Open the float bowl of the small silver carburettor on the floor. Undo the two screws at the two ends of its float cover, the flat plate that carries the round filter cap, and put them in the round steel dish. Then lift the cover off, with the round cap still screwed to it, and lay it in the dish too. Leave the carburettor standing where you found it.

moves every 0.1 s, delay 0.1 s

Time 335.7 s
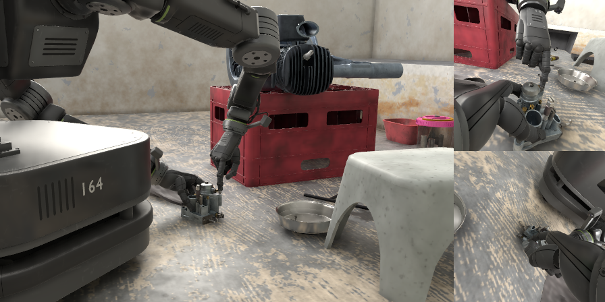C512 R506583541519596519432527432000t528565579i524594601m505533554r492531549l481532546e515497489 L486596529556567451433501425064t512495605i520419605m505419605r491464547l482465543e379536541

Ri500503498
Ri500503499
hold
R500500499501503499500
R502499499501506499500
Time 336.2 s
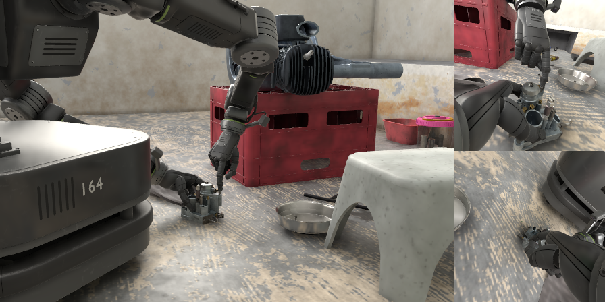C512 R505583542519596520435527429000t528565579i524594601m505533554r492531549l481532546e515497489 L486596529556567451433501425064t512495605i520419605m505419605r491464547l482465543e379536541

R504495498501510500500i500502499
R505492496500516500500
R510491490500531500500
R514493483500548500500i500498501e520494470
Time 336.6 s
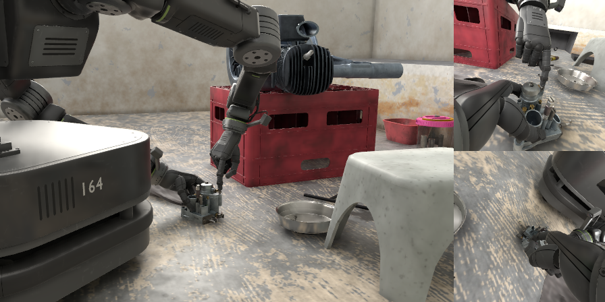C512 R506582541521596518428527436000t528565579i524595601m505533554r492531549l481532546e517496487 L486596529556567451433501425064t512495605i520419605m506419605r491464547l482465543e379536542

R515496477500561500500e524492459
R512498474501566500500i500497501e524492455
R507499471501567500500e523489451
R502499470501567500500
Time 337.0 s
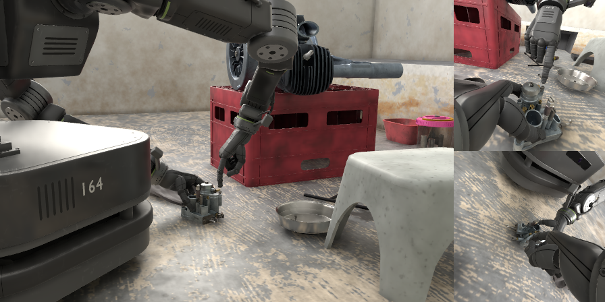C512 R511581534528596502405528491000t528565579i524593601m505533554r492531549l481532546e524494475 L486596529556567451433501425064t512495605i520419605m506419605r491464547l482465543e379536541

R495499471501566501500 Lt504467495
R490499472501566501500
R484499475501565501500
R480499478500565501500e503505467
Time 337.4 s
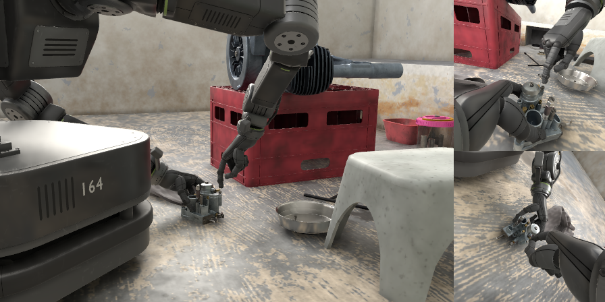C512 R510581523523596482426529561000t528565579i524592602m505533554r492531549l481532546e530489459 L486596529556567451433501425064t513495605i520419605m506419605r491464547l482465543e379536542

R475499483501565501500e500513472
R473499488501566501500
R472499494502567500500
R471499500501568500500
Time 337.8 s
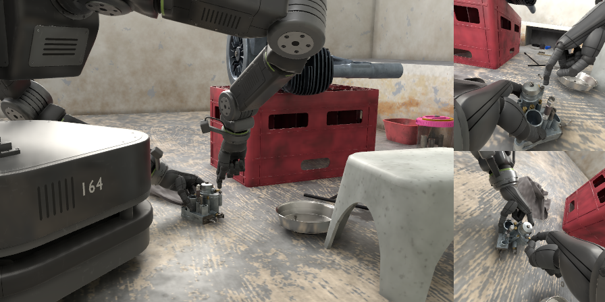C512 R502581516504596471488529595000t528565579i524592602m505533554r492531549l481532546e531492449 L486596529556567451433501425064t513495605i520419605m506419605r491464547l482465543e379536542

R472501506501568499500e490528522
R473502510501565499500e487528532
R481502509501548499500e489521527
R489501505e493512516
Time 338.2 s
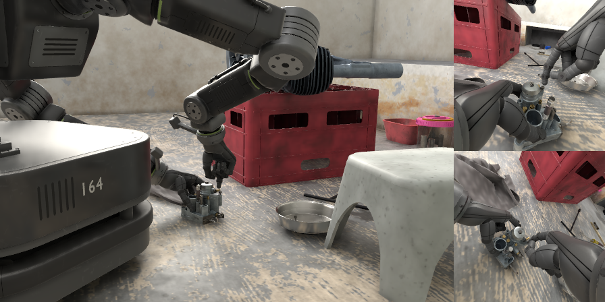C512 R492581517483596478559528575000t528565579i524592602m505533554r492531549l481532546e528501454 L486596529556567451433501425064t513495605i520419605m506419605r491464547l482465543e379536542

hold
hold
hold
R504500498500491500500
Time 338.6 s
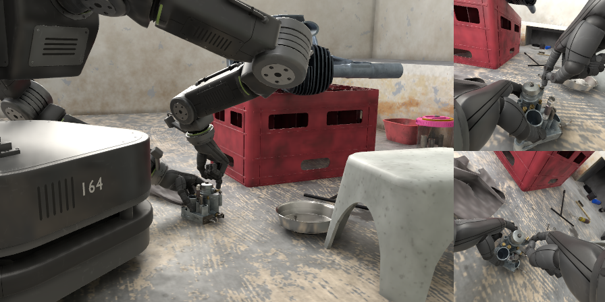C512 R489582519479596483575527560000t528565579i524592602m505533554r492531549l481532546e526504458 L486596529556567451433501425064t513495605i520419605m506419605r491464547l482465543e379536542

R507500496500484500500
R508501495500481500500
R506501496500484500500
R504501497500490500500
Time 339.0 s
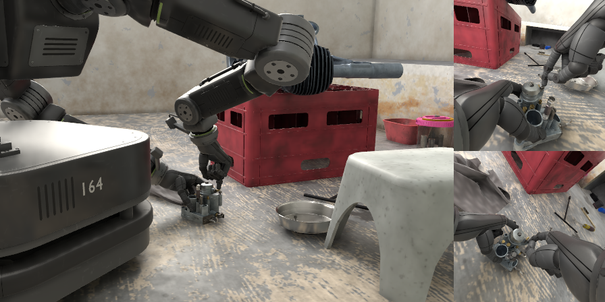C512 R491582518481596480566527570000t528565579i524592602m505533554r492531549l481532546e527502455 L486596529556567451433501425064t513495605i520419605m506419605r491464547l482465543e379536541

hold
hold
hold
R500500500
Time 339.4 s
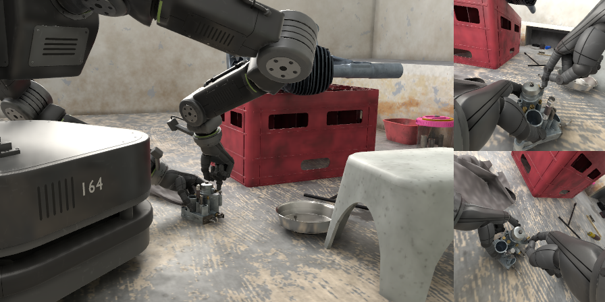C512 R492582517483596479560527576000t528565579i524592602m505533554r492531549l481532546e527501454 L486596529556567451433501425064t513495605i520419605m506419605r491464547l482465543e379536541

R500501500
R500503500
R500503500
R499503499
Ri500499501
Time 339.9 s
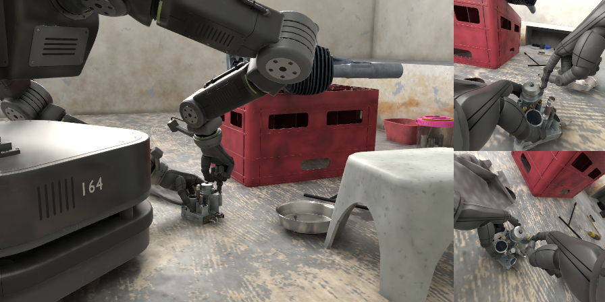C512 R492583517483596479560527575000t528565579i524592601m505533554r492531549l481532546e527502454 L486596529556567451433501425064t513495605i520419605m506419605r491464547l482465543e379536541

Lt502467495
R500500500
hold
hold
hold
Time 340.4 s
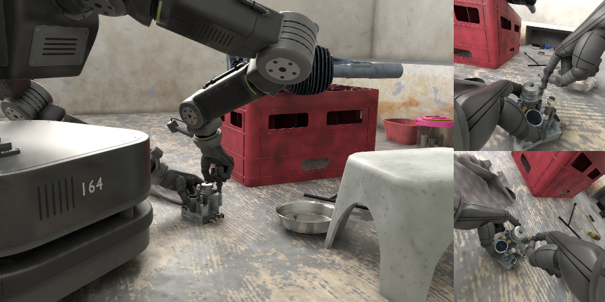C512 R492583517483596479560527576000t528565579i524592602m505533554r492531549l481532546e527502454 L486596529556567451433501425064t513495605i520419605m506419605r491464547l482465543e379536541

R500501500i499499500
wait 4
R500500500
hold
hold
R500501501
hold
hold
Ri501501500
hold
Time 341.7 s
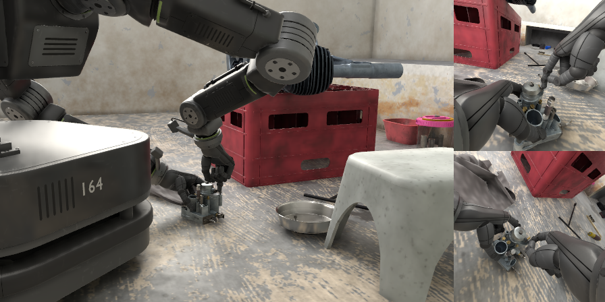C512 R492583517483596479560527576000t528565579i524591602m505533554r492531549l481532546e527502454 L486596529556567451433501425064t513495605i520419605m506419605r491464547l482465543e379536542

hold
R502501498499493500500i501502500
R505502497499485500500
R510502496499474500500i501503499 Lt501467495m499522496
R514502496499466500500e507482491
R517502497499461500500i501502499
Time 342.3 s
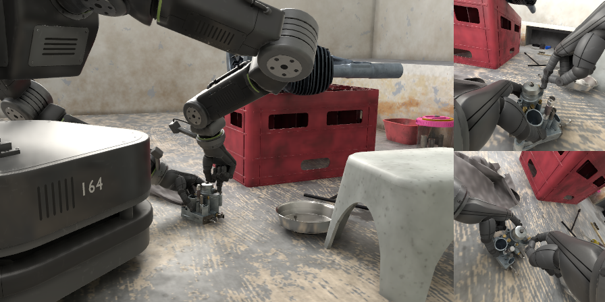C512 R494583517487596477549527583000t528565579i524591603m505533554r492531549l481532546e528500452 L486596529556567451434501425064t514495605i520419605m505419605r491464547l482465543e379536541

R519502499499459500500i502503499
R519502501499458500500
R518501503499458500500
R517502506499458500500
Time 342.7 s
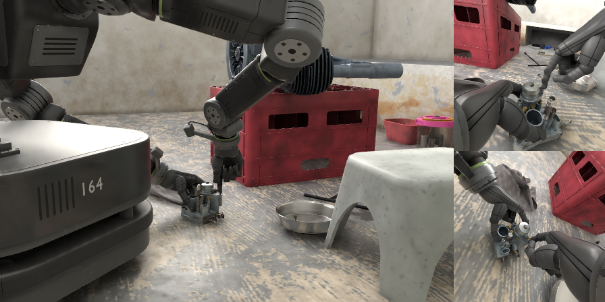C512 R500583516499596474506526596000t528565579i524590603m505533554r492531549l481532546e530494450 L486596529556567451434501425064t513495605i520419605m505419605r491464547l482465543e379536541

R517502508498458500500i501504498
R516502510498458499500
R514502512499459499500
R512501514499459499500i500505498 Lt500467495i499513502m500522497
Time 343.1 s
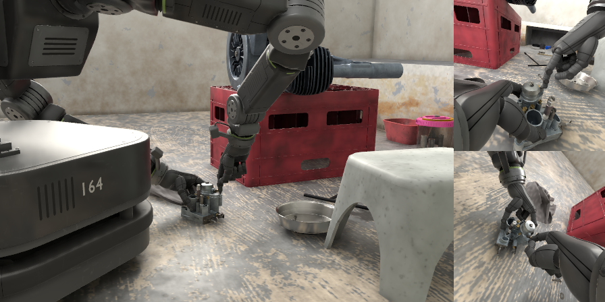C512 R506583519511596476460527588000t528565579i525591602m505533554r492531549l481532546e531489454 L486596529556567451434501425064t513495605i520419605m505419605r491464547l482465543e379536541

R510501515499458499500
R508502517499458499500i499505498
R506502518499458499500e491510529
R504502519499458499500i498505498e489509532
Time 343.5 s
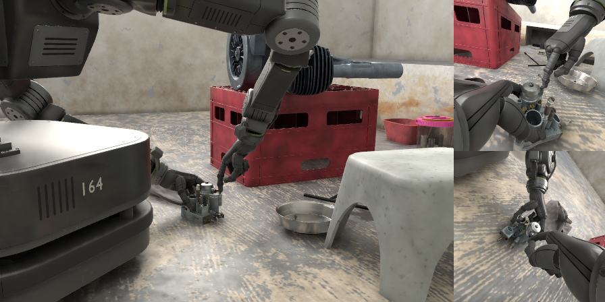C512 R510583524522596484423527558000t528565579i525592602m505533554r492531549l481532546e529490461 L486596529556567451434501425064t512495605i520419605m505419605r491464547l482465543e379536541

R502502519500458499500e488509532
R499502519500458499500e487509531
R497501519500459499500e486509531
R494501518500459498500e484507534
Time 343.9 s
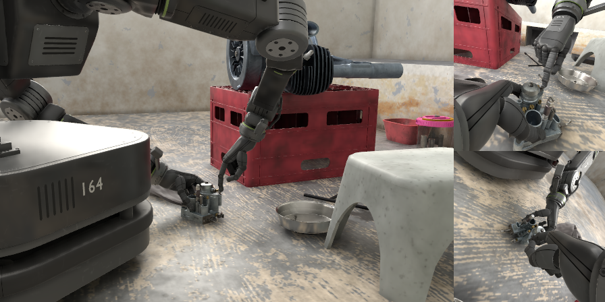C512 R512583530526596496405526515000t528565579i525592602m505533554r492531549l481532546e526493471 L486596529556567451434501425064t512495605i519419605m505419605r491464547l482465543e379536541

R492501518500459498500i498505499
R490502517500458498500
R488502516500458499500
R486502514500458499500
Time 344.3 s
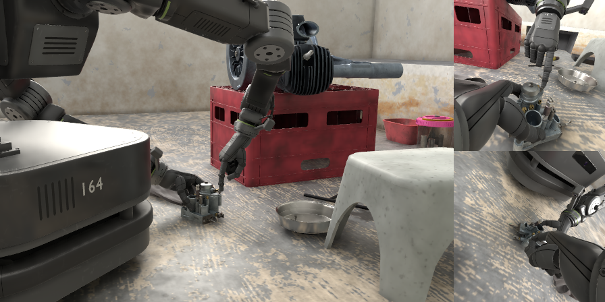C512 R510583536525596509409527469000t528565579i524592603m505533554r492531549l481532546e521495481 L486596529556567451434501425064t512495605i519419605m505419605r491464547l482465543e379536541

R486502512501461499500
R489502508501472499500i498505497e489500516
hold
Ri498506497
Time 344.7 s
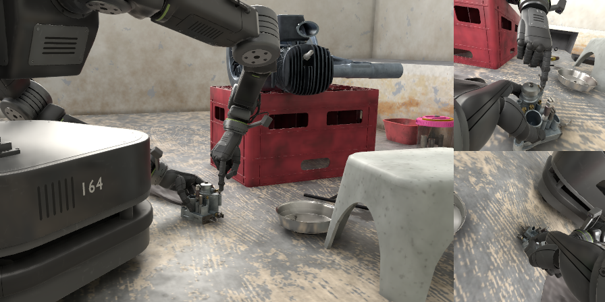C512 R506583541519596519431526432000t528565579i524592603m505533554r492531549l481532546e516496489 L486596529556567451434501425064t512495605i519419605m505419605r491464547l482465543e379536541

R498502500501499499500i498505497
hold
hold
R501500499501503499500i499504498
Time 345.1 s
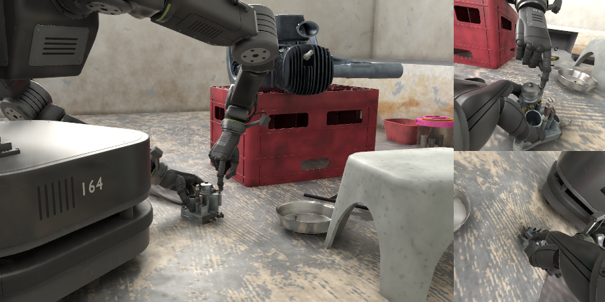C512 R505583541518596519435527429000t528565579i524593601m505533554r492531549l481532546e515496490 L486596529556567451434501425064t512495605i519419605m505419605r491464547l482465543e379536541

R502498499501507499500
R504495498501511499500
R505492496501516500500
R509492490501531500500i500501500
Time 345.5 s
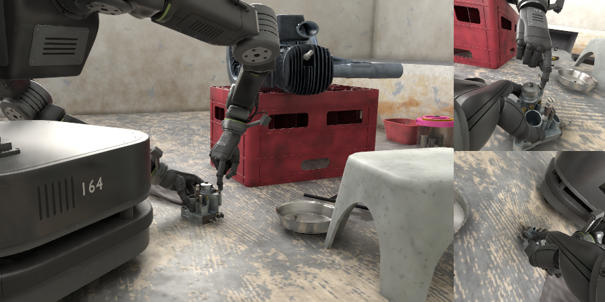C512 R506583541520596519431527433000t528565579i523594600m505533554r492531549l481532546e516496489 L486596529556567451434501425064t512495605i520419605m505419605r491464547l482465543e379536541

R513493484501548500500i501498502e521493469
R514496477500561500500i501497502e524492460
R512498474500565500500i501497502e524489454
R507499471500566501500e522489452 Lt503467495
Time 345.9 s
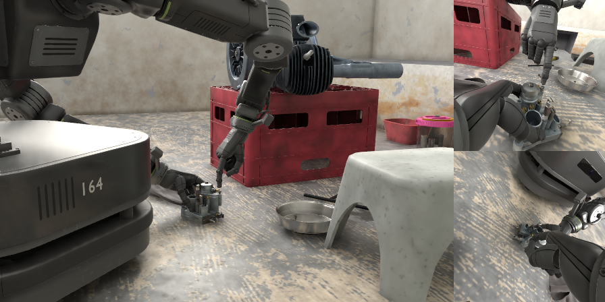C512 R510581536527596508408528472000t528565579i524594601m505533554r492531549l481532546e522493480 L486596529556567451433501425064t512495605i520419605m505419605r491464547l482465543e379536542

R502499471501567501500e519488453
R496499471501567501500e515486457
R490499472500567501500e511487462
R484499475500566501500e508492466
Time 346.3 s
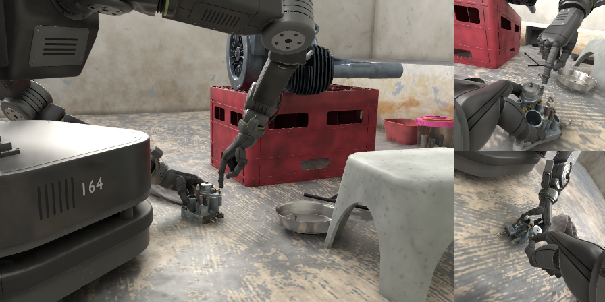C512 R511581526525596487416529546000t528565579i524593602m505533554r492531549l481532546e529489464 L486596529556567451433501425064t512495605i520419605m505419605r491464547l482465543e379536542

R479499478500565501500
R475499483501565501500
R473499488501566500500
R472499494501567500500
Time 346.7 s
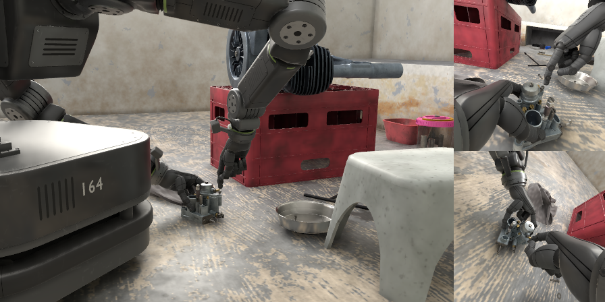C512 R505581517509596472471529591000t528565579i524592602m505533554r492531549l481532546e531488453 L486596529556567451434501425064t512495605i520419605m505419605r491464547l482465543e379536542

R472499500501567499500
R472501506502567499500e490529519
R473502509501565499500e487530529
R480502509501548499500e489523526
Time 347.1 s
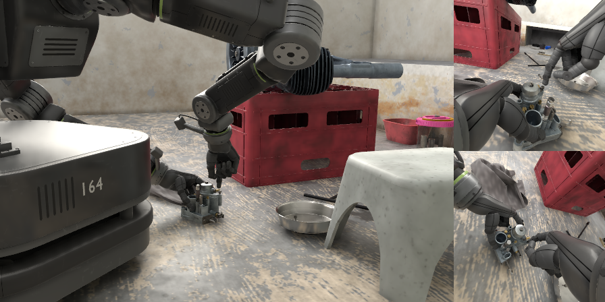C512 R494581516487596475543528585000t528565579i524592602m505533554r492531549l481532546e529497452 L486596529556567451434501425064t512495605i520419605m505419605r491464547l482465543e379536542

hold
R497500502500509499500
hold
R500500500
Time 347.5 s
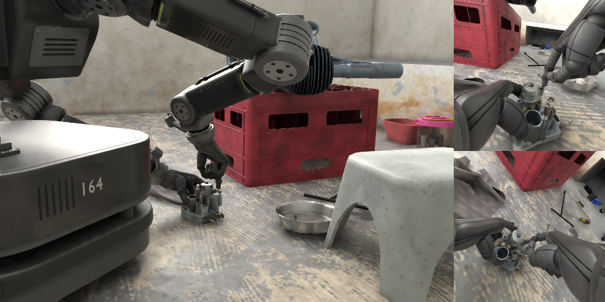C512 R489581519479596483575527560000t528565579i524592602m505533554r492531549l481532546e526503458 L486596529556567451433501425064t512495605i520419605m505419605r491464547l482465543e379536542

R500500500500500500500
R499502501500502500500
R498503501500504500500
R498504501
R499504501
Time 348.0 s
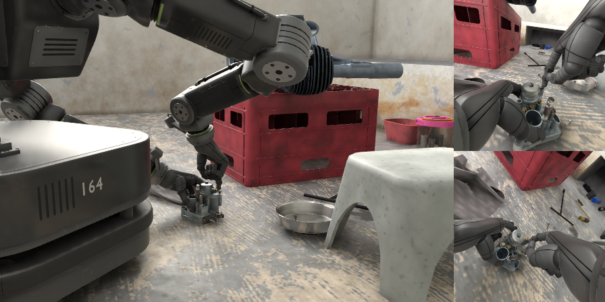C512 R489582519478596483576527559000t528565579i524592602m505533554r492531549l481532546e526503459 L486596529556567451434501425064t512495605i520419605m505419605r491464547l482465543e379536542

hold
R500502500i500501499
R500501500
R500501501
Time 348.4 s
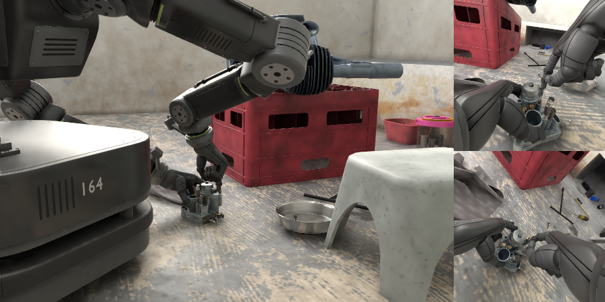C512 R489583519478596484577527557000t528565579i524592602m505533554r492531549l481532546e526504459 L486596529556567451434501425064t512495605i520419605m505419605r491464547l482465543e379536542

R501501501i501500500
hold
Ri501500500
hold
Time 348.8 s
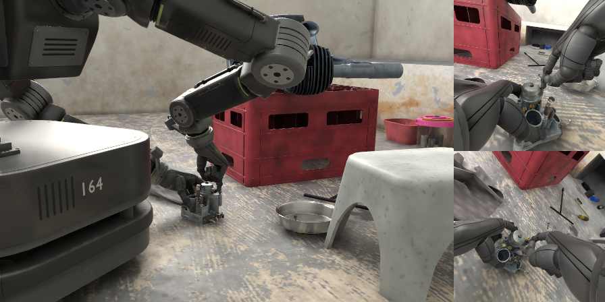C512 R489583519478596484577527558000t528565579i524591602m505533554r492531549l481532546e526504460 L486596529556567451434501425064t512495605i520419605m505419605r491464547l482465543e379536542

R500501500i500502500
hold
R500502500
R499502499i501502499
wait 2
Ri501503499
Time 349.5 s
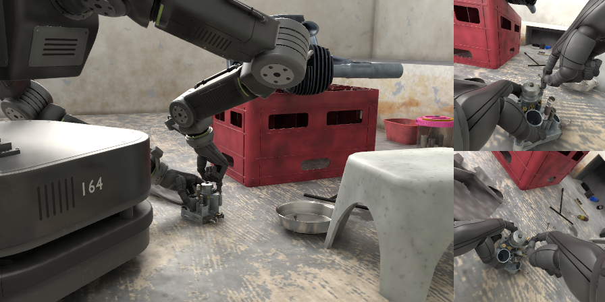C512 R489583519479596484577526558000t528565579i524591602m505533554r492531549l481532546e525504459 L486596529556567451434501425064t513495605i520418605m505419605r491464547l482465543e379536542

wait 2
R502502498499493501500i501503498
R505501496499485501500
R510501493499474501500
R514501492499465500500i502502499e509482484
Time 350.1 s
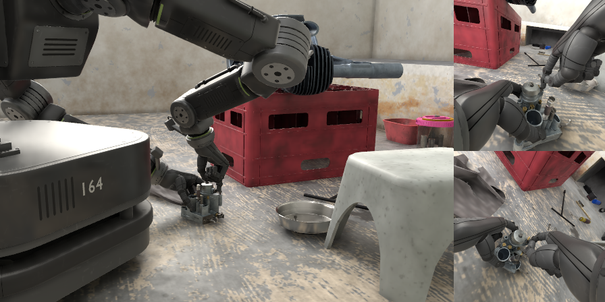C512 R490583519480596483573527562000t528565579i524592602m505533554r492531549l481532546e526504458 L486596529556567451434501425064t513495605i520418605m505419605r491464547l482465543e379536542

R517501493499460500500e509479484
R518501494499457500500i501501500e508479486
R519501496499457500500e507479490
R519501499499457500500
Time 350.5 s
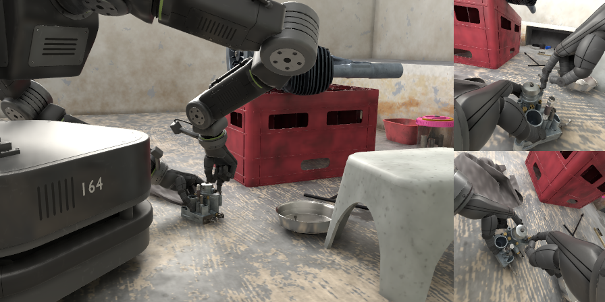C512 R495583516489596475541527587000t528565579i524591602m505533554r492531549l481532546e529497453 L486596529556567451434501425064t513495605i520418605m505419605r491464547l482465543e379536541

R519501502499457500500
R519502503499457501500i501503499
R518502506499457500500
R518501508499457500500
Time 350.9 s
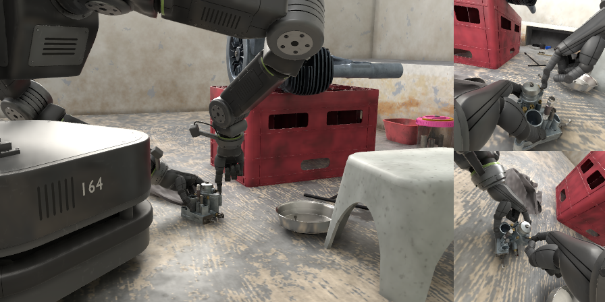C512 R501583517502596473493527596000t528565579i524591602m505533554r492531549l481532546e531491452 L486596529556567451434501425064t513495605i520418605m505419605r491464547l482465543e379536541

R516501511499457499500e499493519
R515501513499457499500
R513501515499457499500i500504499
R511502516499457499500i499504499
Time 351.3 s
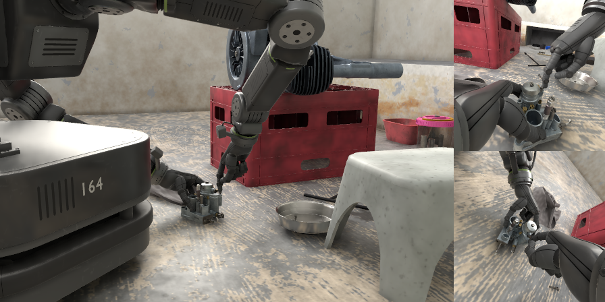C512 R508583520515596478448527581000t528565579i526591602m505533554r492531549l481532546e531487457 L486596529556567451434501425064t513495605i520418605m505419605r491464547l482465543e379536542

R508502517499457499500
R506502518499457499500i498505499
R503502519499457499500
R501502519500457499500i498505498e487510533
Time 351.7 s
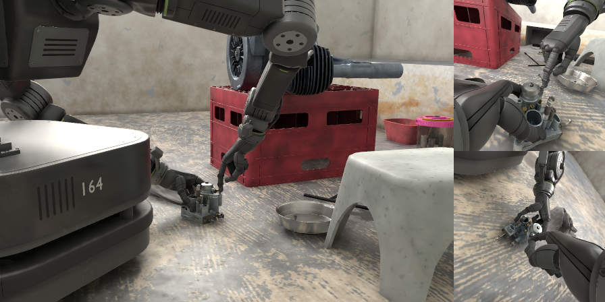C512 R511583526524596487415527545000t528565579i526592602m505533554r492531549l481532546e529491464 L486596529556567451434501425064t513495605i520418605m505419605r491464547l482465543e379536542

R498502519500457499500 Lt500467495i499513501m501522497
R496502519500457499500i498506497
R493502519500457499500i498505498
R491502518500457498500i498504498e482505534
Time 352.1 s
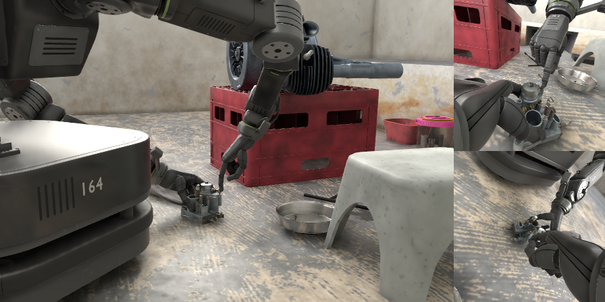C512 R511583533527596500404527499000t528565579i525593602m505533554r492531549l481532546e524494474 L486596529556567451434501425064t512495605i519419605m505419605r491464547l482465543e379536541

R489502516500457498500e482500532
R488501514500460498500e483499529
R491501510501471499500e488500519
Ri499504499e493501511
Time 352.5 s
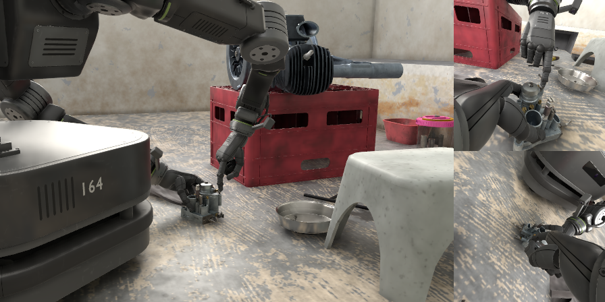C512 R508583539523596513416527453000t528565579i524593602m505533554r492531549l481532546e519495485 L486596529556567451434501425064t512495605i519419605m506419605r491464547l482465543e379536542

hold
hold
Ri499502499 Lt503467495
hold
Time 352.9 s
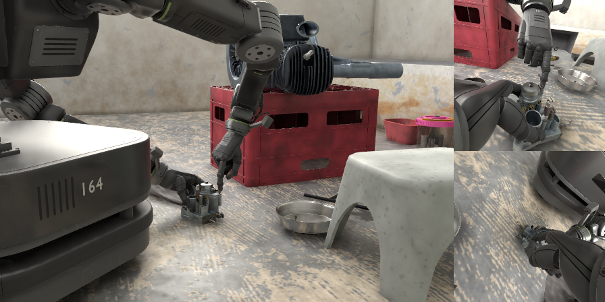C512 R507583540521596516423527442000t528565579i524594602m505533554r492531549l481532546e517495488 L486596529556567451434501425064t512495605i519419605m506419605r491464547l482465543e379536542

R500500499500503499500
R501499498500506499500
R502495497501509499500i500501500
R503491496501512500500
R506484494501519500500
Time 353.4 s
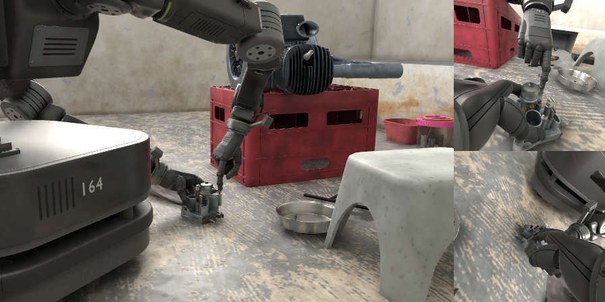C512 R507583539523596515421527446000t528565579i523593601m505533554r492531549l481532546e518494487 L486596529556567451434501425064t512495605i519419605m506419605r491464547l482465543e379536542

R508480491500527500500i500499500
R509481486500538500500i501498501e519485470
R508485481500547500500e520485465
R505489477500553500500e520485459
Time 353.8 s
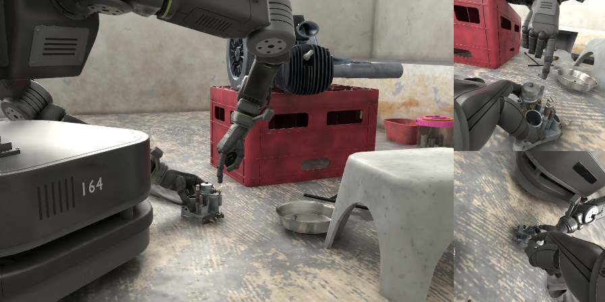C512 R510577537527596508409528471000t528565579i524594602m505533554r492531549l481532546e523491480 L486596529556567451433501425064t512495605i519419605m506419605r491464547l482465543e379536542

R500491476500555501500i500499500e518485457
R495493477501556501500e515485459
R490494479501556502500e511487465
R485496483501556502500e508486471
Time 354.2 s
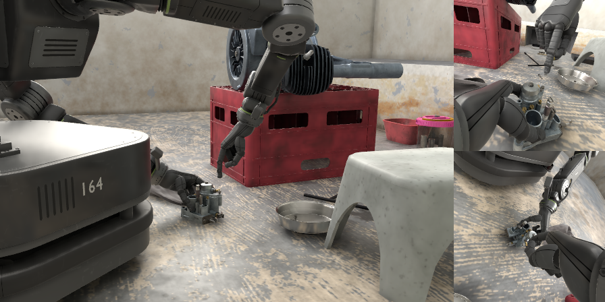C512 R511574528527596491409528531000t528565579i524592602m505533554r492531549l481532546e529485466 L486596529556567451433501425064t512495605i520419605m506419605r491464547l482465543e379536542

R482498487501556502500e505495476
R480501493502556502500e503504480
R480504499502557502500
R482505506503557502500
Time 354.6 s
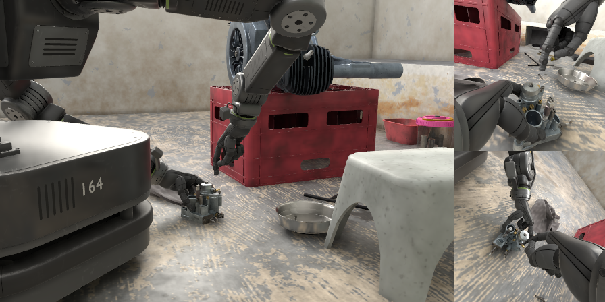C512 R505574523515596478447527580000t528565579i524592602m505533554r492531549l481532546e531483457 L486596529556567451433501425064t512495605i520419605m506419605r491464547l482465543e379536542

R485507511504557501500 Lt504467495i500512502m499523497
R491507515504557500500
R495508517504554499500
R499505513503538499500
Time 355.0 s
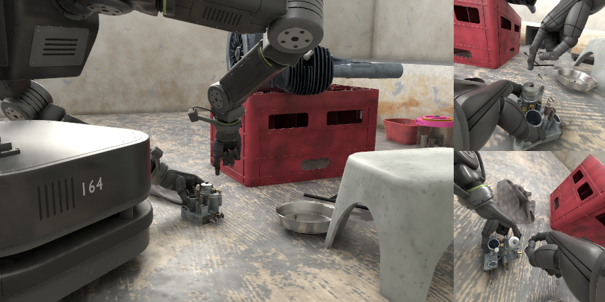C512 R499576526498597477507523597000t528565579i524592602m505533554r492531549l481532546e530490456 L486596529556567451433501425064t513495605i520419605m505419605r491464547l482465543e379536542

R500503508502520499500
R500500503501507499500
hold
hold
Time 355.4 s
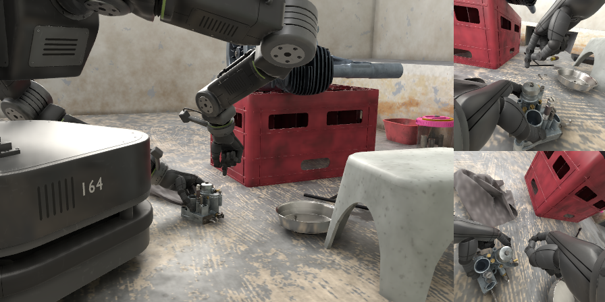C512 R498577529491598481539521590000t528565579i524592602m505533554r492531549l481532546e529495459 L486596529556567451433501425064t513495605i520418605m505419605r491464547l482465543e379536542

hold
hold
Rt499495507i498500501
Rt497478519i494499501m500501503r500500501
Rt492447527i492497502m500501504l501500501
